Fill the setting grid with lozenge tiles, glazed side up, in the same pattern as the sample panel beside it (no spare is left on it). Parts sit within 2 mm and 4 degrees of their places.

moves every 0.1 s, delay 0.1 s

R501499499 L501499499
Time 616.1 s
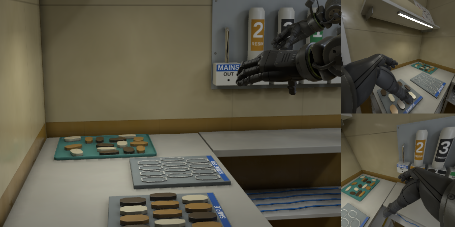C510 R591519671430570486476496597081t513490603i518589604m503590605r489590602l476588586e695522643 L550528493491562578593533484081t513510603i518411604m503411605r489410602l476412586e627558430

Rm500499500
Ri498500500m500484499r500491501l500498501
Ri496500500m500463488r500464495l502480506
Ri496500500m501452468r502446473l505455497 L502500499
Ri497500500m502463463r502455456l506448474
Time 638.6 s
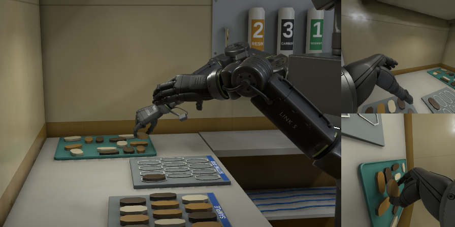C510 R476596670466581547420500440020t513517604i513562605m505537553r492534549l482534544e561533711 L507543529469562572594533512081t513510603i518411604m503411605r489410602l476412586e599572491

R516500423499470500500
R516501423499470500500
R516501424500470500500r500501499l500501500
R516502426500470500500
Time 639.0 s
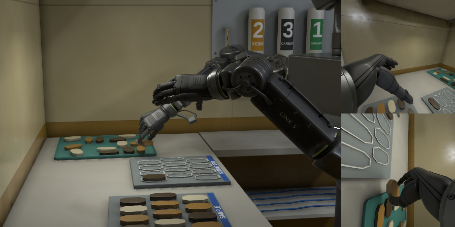C510 R480596646453581533443500418021t513517604i513562605m505538553r492534548l482534543e554536708 L507543529469562572594533512081t513510603i518411604m503411605r489410602l476412586e599572491

R515503428500470500500
R514505432499470500500
R513506436499470500500r499501500
R512507442499470500500
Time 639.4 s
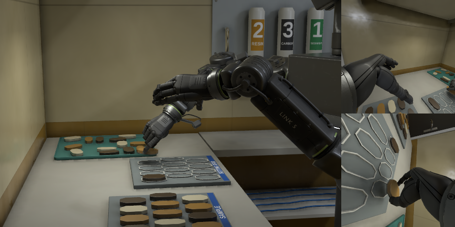C510 R484598623445582517472501404021t513517604i513562605m505538553r492535547l482535543e545543703 L507543529469562572594533512081t513510603i518411604m503411605r489410602l476412586e599572491

R511509448500471500500
R509512455500473500500
R508514463500477500500
R506511475499484500500
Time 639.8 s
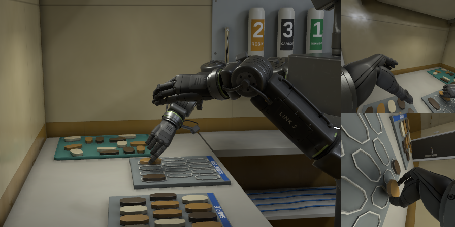C510 R487601607442582499503501400021t513517604i513562605m505538553r491536547l482535543e538549697 L507543529469562572594533512081t513510603i518411604m503411605r489410602l476412586e599572491

R504507487
hold
hold
R501499499
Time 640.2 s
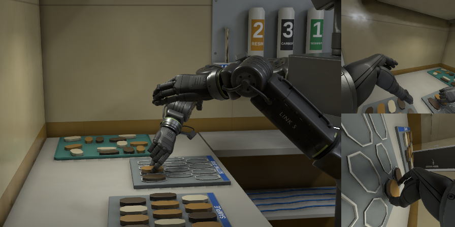C510 R488604602443582493513500401021t513517604i513562605m505538553r491536547l482535543e536551695 L507543529469562572594533512081t513510603i518411604m503411605r489410602l476412586e599572491

hold
R501499499t500507499i501492499
R501502500500499500500t500502500i500497500
R501506500500498500500t500499500i500501500
Rt500499500i500501500
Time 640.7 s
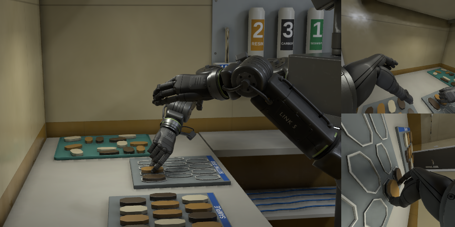C510 R488605602443582492515500401023t513515604i513563605m505538553r491536547l482535543e536551695 L507543529469562572594533512081t513510603i518411604m503411605r489410602l476412586e599572491

Rt500498500i500502500
R501501500500499500500t500498500i500502500
Rt500498500i500502500
R501498500t500498500m500499502r500500501l500500501
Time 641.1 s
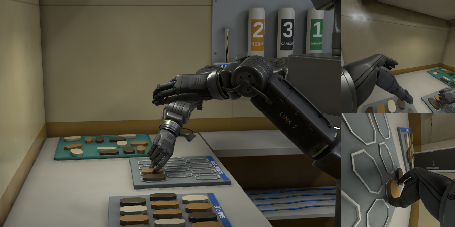C510 R488605602443582491516500401026t513513604i513565605m505538553r491536547l482535543e536552695 L507543529469562572594533512081t513510603i518411604m503411605r489410602l476412586e599572491

R501496500t500498500i500501500m500500505l500498502
R501488500i500501500m500500505r500498505l501497503
R500480501500501500500i500501500m500500505r500499503l501498504
R494476506500505500500m500500505
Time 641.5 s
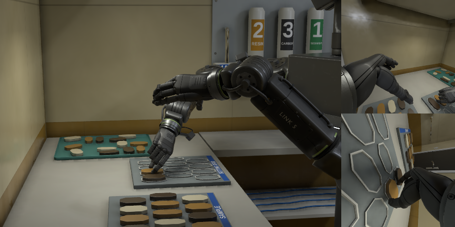C510 R488602602443582491515500401027t513512604i513566605m505537559r491534551l482532547e536551695 L507543529469562572594533512081t513510603i518411604m503411605r489410602l476412586e599572491

R487477512500511500500i500501500m500499504r500499503
R478482519500516500500l500500501
R471486525500521501500l500500502
R464490531501523501500m500500501r500500502
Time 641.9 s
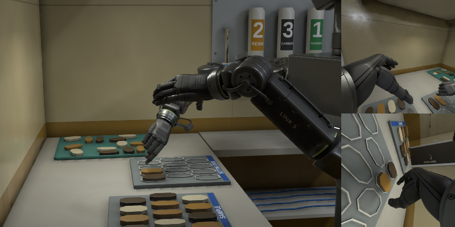C510 R482597607443582499501500400027t513512604i513567605m505536562r491533554l482533548e537549696 L507543529469562572594533512081t513510603i518411604m503411605r489410602l476412586e599572491

R460492536500524501500
R455494539500524500500
R452497542500525500500
R449499545500525500500r500500501
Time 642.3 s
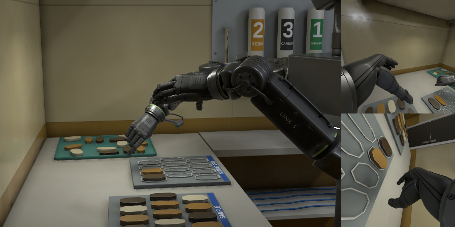C510 R466595621445582516472500404027t513512604i513567605m505537562r491533555l482533550e538548697 L507543529469562572594533512081t513510603i518411604m503411605r489410602l476412586e599572491

R448500546500525501500e492502493
R447501547501525501500e490502491
R446502547501525501500
R447503547501525501500
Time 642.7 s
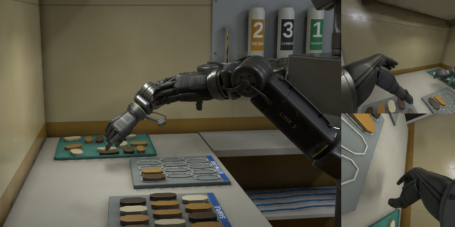C510 R451596634451582529450500413027t513512604i513567605m505537562r491533556l482533550e535549695 L507543529468562572594533512081t513510603i518411604m503411605r489410602l476412586e599572491

R448505546500524501500
R450507544500524501500
R453508541500524501500
R457509538501525501500
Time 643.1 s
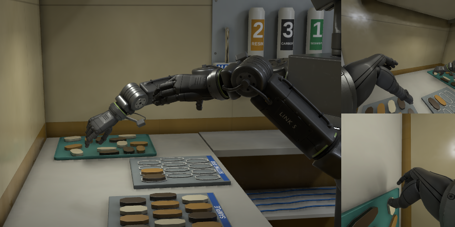C510 R433598650461582541427500432027t513512604i513567605m505537563r491533556l482533550e530552688 L507543529468562572594533512081t513510603i518411604m503411605r489410602l476412586e599572491

R460510534501525501500
R466514529501523501500
R472517523501519500500
R482514515501513500500
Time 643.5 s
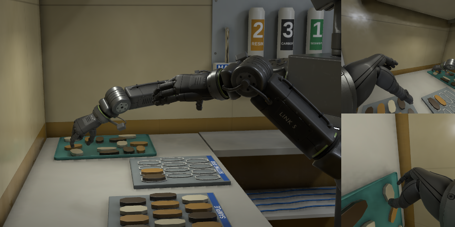C510 R423602659471582549414500450027t513512604i513567605m505537563r491533556l482533550e523556678 L507543529469562572594533512081t513510603i518411604m503411605r489410602l476412586e599572491

R491508508
hold
hold
hold
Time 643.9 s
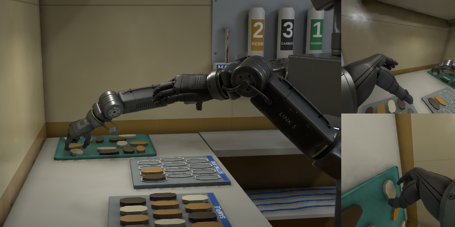C510 R420604661475582551411500455027t513512604i513567605m505537563r491533556l482533550e522557675 L507542529469562572594533512081t513510603i518411604m503411605r489410602l476412586e599572491

hold
R502506499t500503500i500498500
R503511499t500505500i500495500
R503510500
Rt500504500i500495500
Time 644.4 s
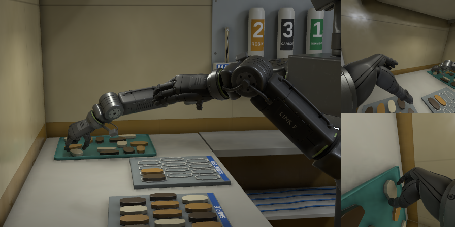C510 R421607661474582551411500455023t513515604i513564605m505537563r491533556l482533550e522558674 L507543529469562572594533512081t513510603i518411604m503411605r489410602l476412586e599572491

Rt500499500i499500500
R501497499t500504500i500496500m500500499r500500499
R501488499t501509499i501491499m500500497r500500498l501501498
R503479498500499501500t501511498i501490498r500500497
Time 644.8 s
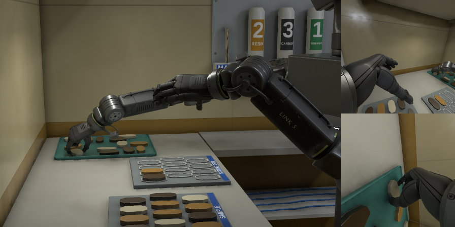C510 R421607661474582551411501455022t512516605i512563605m505537562r491533555l482533550e522558674 L507543529469562572594533512081t513510603i518411604m503411605r489410602l476412586e599572491

R512473493500494501500t501512498i502489498m500500497
R523473486500487500500i501489498m500500497r500500498l500500498
R535477479500479500500r500500498
R544482473500474500500m500500497r500500498l500500498
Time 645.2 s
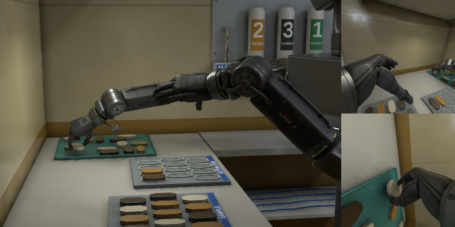C510 R425599657468582548416500445020t513517605i513562605m505537558r492533552l482533547e525555682 L507543529469562572594533512081t513510603i518411604m503411605r489410602l476412586e599572491

R553488467500471500500
R559491462500470499500m500500497r500500498l500501498
R564495458500469499500
R567497456500469499500
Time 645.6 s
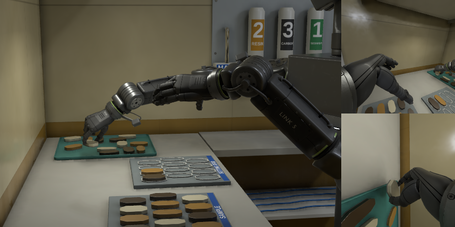C510 R439596648456581538434500425020t513517605i512562605m505537555r492533550l482534545e534550694 L507543529469562572594533512081t513510603i518411604m503411605r489410602l476412586e599572491

R569500455500469499500t500511498m500501498r500501498l500501498
R569502454500469499500
R568504455499468499500
R565506457499468499500
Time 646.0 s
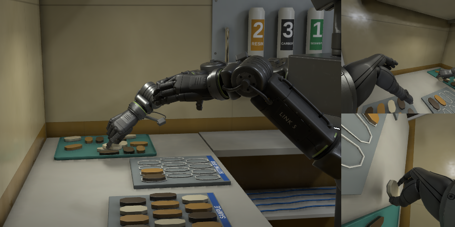C510 R460596634446581523462501407020t512517605i512562605m505538553r492534548l482535543e541546700 L507543529469562572594533512081t513510603i518411604m503411605r489410602l476412586e599572491

R561508461500468499500r500501499
R555511464500469499500
R548515469500472499500
R539518474500476499500
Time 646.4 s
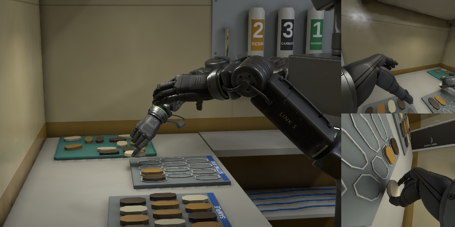C510 R478599621442581504495501400021t512517605i512562605m505538553r492535547l482535543e544544702 L507543529469562572594533512081t513510603i518411604m503411605r489410602l476412586e599572491

R527515483499483499500
R515509490
hold
hold
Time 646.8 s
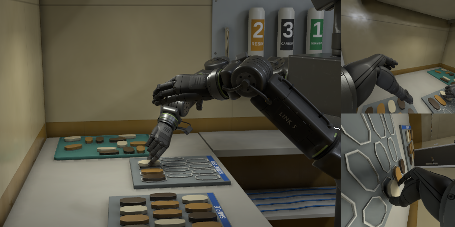C510 R486603616443582493513501401021t512517605i512562605m505538553r492535547l482535543e544545702 L507543529469562572594533512081t513510603i518411604m503411605r489410602l476412586e599572491

hold
hold
R502503500500499500500t500508499i501491499r500501500
R502505501t500503500i500497500
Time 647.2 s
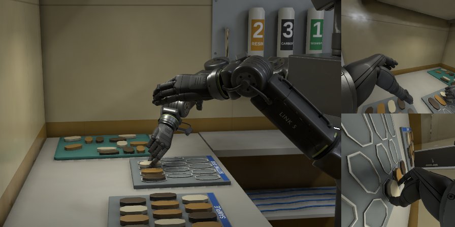C510 R486604615443582492514500401021t512517605i512562605m505538553r492535547l482535543e543545702 L507543529469562572594533512081t513510603i518411604m503411605r489410602l476412586e599572491

R502505501t500499500i500501500r500499500
Rt500499500r500499500
Rt500498500i500502500
Rt500498500i500502500
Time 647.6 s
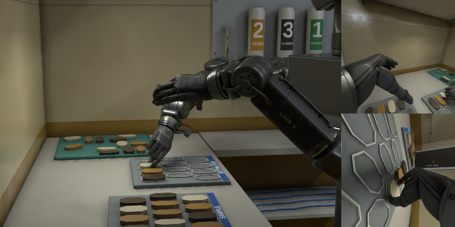C510 R487605616443582492515500401024t512514605i512564605m505538553r492535547l482535543e543545702 L507543529469562572594533512081t513510603i518411604m503411605r489410602l476412586e599572491

R501499499t500496500i500504500
R501496499i500503500m500499502r500500502l500500501
R501488499t500498500m500499506r500501504l501497503
R500480501m500498506r500499505l500499503
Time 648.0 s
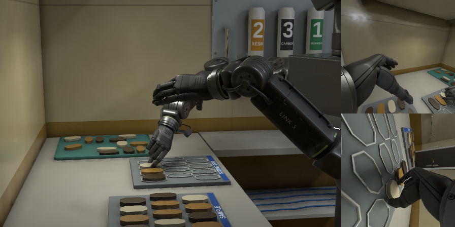C510 R486604616444582492515500401028t512511605i512567605m505537555r492535549l482535544e543545702 L507543529469562572594533512081t513510603i518411604m503411605r489410602l476412586e599572491

R494475510500500502500m500499506r500499503l500499505
R487475520500500504500m500500504r500500502l500500504
R478480533500501505500m500501503r500500502
R471485543500502505500r500499502l501499502
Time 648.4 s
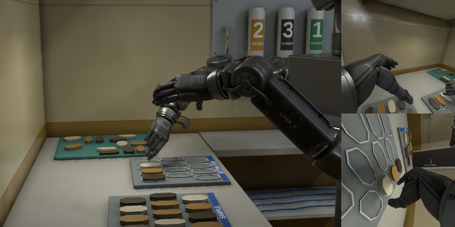C510 R483597620441581492515501401028t512511605i512567605m505536561r492534553l482533549e547542704 L507543529469562572594533512081t513510603i518411604m503411605r489410602l476412586e599572491

R464490552499503504500r500499502l500500501
R459494557m500500501r500500502l500500501
R456498562500503502500
R454501564500502501500
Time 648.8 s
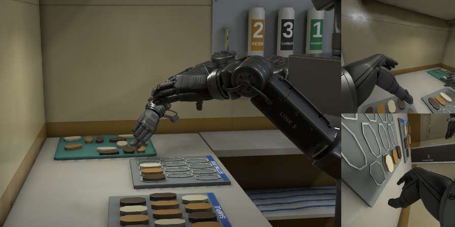C510 R468595640439579493512500401028t512511605i512567605m505536562r492534555l482533550e550539706 L507543529469562572594533512081t513510603i518411604m503411605r489410602l476412586e599572491

R455504565500503499500
R455506563500502498500
R458509559500502496500
R461512554501502495500
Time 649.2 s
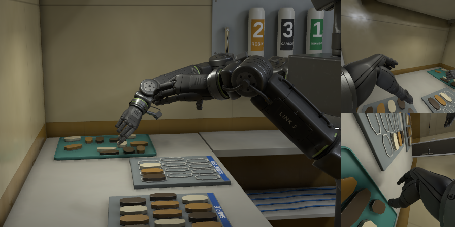C510 R454598660441581494510500400028t512511605i512567605m505536562r492534555l482533550e546543703 L507543529468562572594533512081t513510603i518411604m503411605r489410602l476412586e599572491

R467517546501503493500e470520477
R473521538501503493500e469518474
R483517524
hold
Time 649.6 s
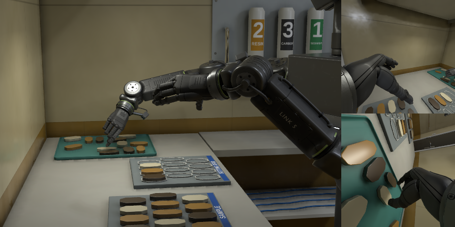C510 R445603671446584495507499400028t512511605i512567605m505536562r492534555l482533550e537548696 L507543529469562572594533512081t513510603i518411604m503411605r489410602l476412586e599572491

R498503504
hold
hold
hold
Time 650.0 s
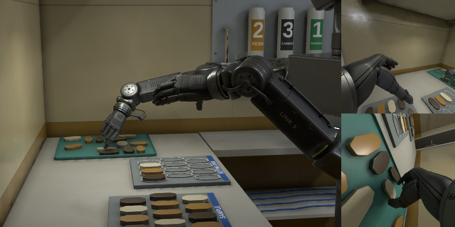C510 R445604672447585496507500400028t512511605i512567605m505536562r492534555l482533550e536549695 L507543529469562572594533512081t513510603i518411604m503411605r489410602l476412586e599572491

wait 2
R501506499500499500500t500505500i500495500
R501512500
Rt500505500i500495500
Rt500505500i500494500
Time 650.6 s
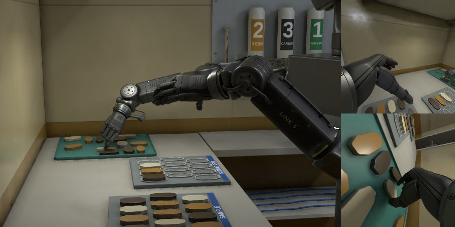C510 R444607672447585496508500400022t512515605i512563606m505536562r492534555l482533550e535550694 L507543529469562572594533512081t513510603i518411604m503411605r489410602l476412586e599572491

R502500500t500505500i500494500
Rt500505500i500494500
Rt500505500i500494500
Rt501503499i501496499
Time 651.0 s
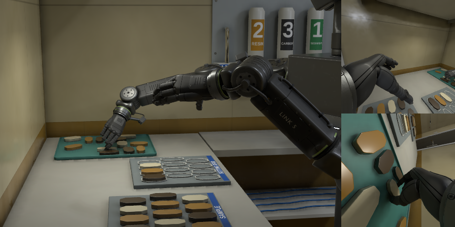C510 R445608672447585496508500400016t512519605i512558606m505536562r492534555l482533550e535550694 L507543529469562572594533512081t513510603i518411604m503411605r489410602l476412586e599572491

Rt501508498i502491498m500500498r500500499l501500499
R501497499t501512497i502488497m500500497r500500497l501500498
R501488499
R503479498i501488497m500500497l500500498
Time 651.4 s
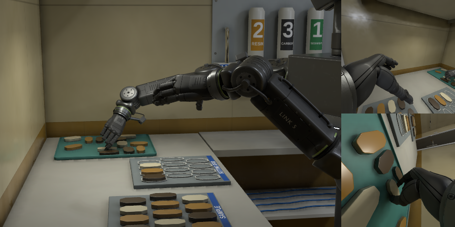C510 R444607672447585496508500400015t513520605i513557606m506537560r492534554l483533549e535550694 L507543529469562572594533512081t513510603i518411604m503411605r489410602l476412586e599572491

R509474491500499500500m500500497r500500498l500500498
R516475483r500500498
R524479473
R530484465500499500500m500500497r500500498l500500498
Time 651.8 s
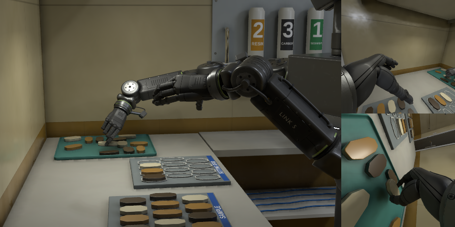C510 R447600669447585496508500400015t513520605i513557606m506537557r492534551l482533547e539546698 L507543529469562572594533512081t513510603i518411604m503411605r489410602l476412586e599572491

R535488458
R540491452500498500500
R544493448t500512497m500501498r500501498l500501498
R547495444
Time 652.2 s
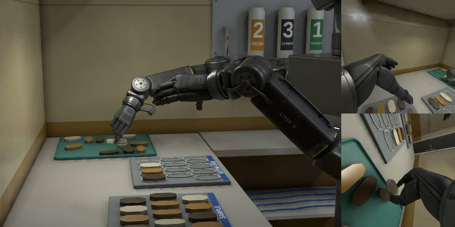C510 R458597656447585496509501400015t513520605i512557606m506537555r492534550l482533545e546542704 L507543529469562572594533512081t513510603i518411604m503411605r489410602l476412586e599572491

R550496441499498500500
R551498439
R552499438499498500500m500500499r499501499l500501499
R552500438
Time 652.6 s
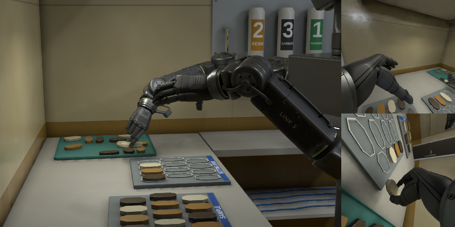C510 R473596638447584495510501401015t512520604i512557606m506538553r492535548l482534543e550540706 L507543529469562572594533512081t513510603i518411604m503411605r489410602l476412586e599572491

R552502439499498500500
R551503440
R548504442499498500500
R545505445
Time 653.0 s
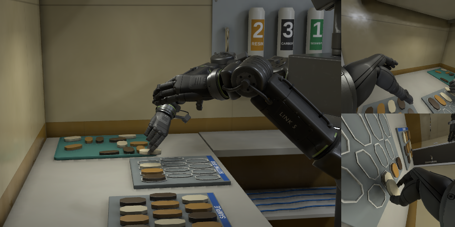C510 R489597619447584494512501401015t512520604i512557606m506538552r491535547l482535543e547542704 L507543529469562572594533512081t513510603i518411604m503411605r489410602l476412586e599572491

R542507450
R538509455499499500500
R533512462
R527515468499499500500e479517481
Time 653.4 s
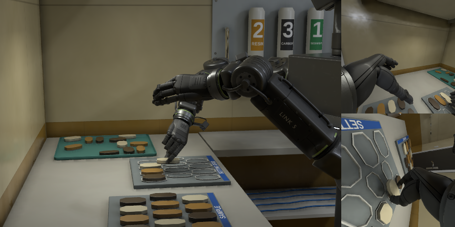C510 R502600604447584494513501401015t512520604i512557606m506538552r491535547l482535543e540548699 L507543529469562572594533512081t513510603i518411604m503411605r489410602l476412586e599572491

R519512479
hold
R505503496
hold
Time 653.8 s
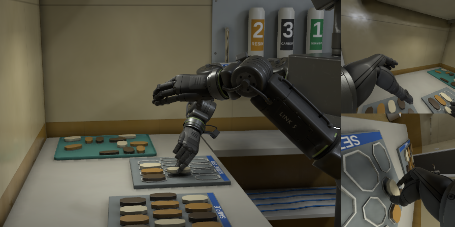C510 R507603597447584493514500401015t512520604i512557606m506538552r491535547l482535543e536550695 L507543528469562572594533512081t513510603i518411604m503411605r489410602l476412586e599572491

hold
hold
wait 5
R501503500t501506499i501494499
R501506500500499500500t499500500i500499500
